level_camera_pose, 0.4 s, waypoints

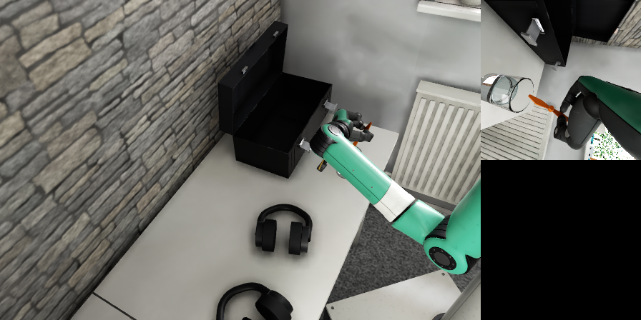R 321 851 879, 85 47 22, -25 0 97, 1, tips 24 42 133, 27 72 135, 9 55 81. Camera 1035, -6 74 67, 100 9 0
R580713470585547522475500597001t500500500i500500500m500500500

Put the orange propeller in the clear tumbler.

R577724469586546522475500597000t501503499i501497499
